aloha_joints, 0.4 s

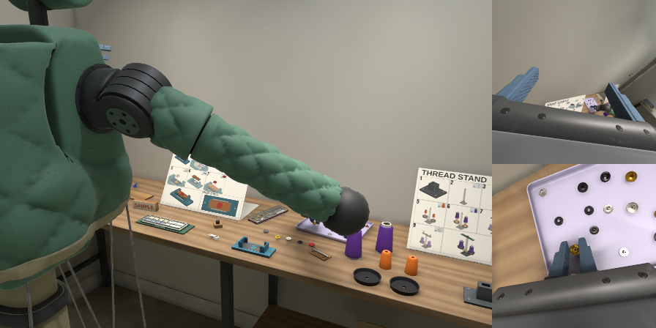R joints 34 55 -54 94 29 -58 -119, 825 -468 35, 55 -17 -82, -29 -96 0, 17. L joints 38 79 -18 111 -58 33 -12, 759 457 679, 71 -69 -13, -63 -71 33, 110. Torso joints 825. Base. Camera -615 -808 711, 87 39 -29, 41 -91 -1
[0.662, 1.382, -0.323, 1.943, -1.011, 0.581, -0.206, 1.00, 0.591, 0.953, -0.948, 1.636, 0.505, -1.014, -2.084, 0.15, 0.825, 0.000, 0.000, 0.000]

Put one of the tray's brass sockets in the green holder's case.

[0.662, 1.382, -0.323, 1.943, -1.011, 0.582, -0.205, 1.00, 0.596, 0.961, -0.944, 1.648, 0.521, -1.019, -2.087, 0.00, 0.825, 0.000, 0.000, 0.000]
